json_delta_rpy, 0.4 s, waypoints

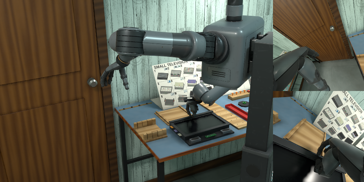R 371 -278 45, -7 3 -100, 74 -67 -7, 4, tips 17 32 108, 25 59 110, 6 44 66, -13 42 59. L 530 199 386, 0 1 -100, -100 0 0, 96, tips 17 13 122, 29 -106 123, 6 -107 125, -18 -107 121. Base. Camera -432 1309 968, 56 -73 -39, -81 -59 -5

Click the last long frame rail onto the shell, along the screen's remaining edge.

{"right": {"position": {"x": 0.0, "y": 0.2, "z": -6.4}, "rotation": {"roll": 0.1, "pitch": -0.1, "yaw": -0.1}, "grip": 0.00, "thumb": {"thumb_x": 3.9, "thumb_y": 22.2, "thumb_z": -12.9}, "index": {"index_x": -1.0, "index_y": -20.6, "index_z": -14.8}, "middle": {"middle_x": 0.0, "middle_y": 1.0, "middle_z": -1.1}, "ring": {"ring_x": 0.0, "ring_y": 1.0, "ring_z": -1.4}}, "left": {"position": {"x": -0.2, "y": 0.0, "z": 0.2}}}
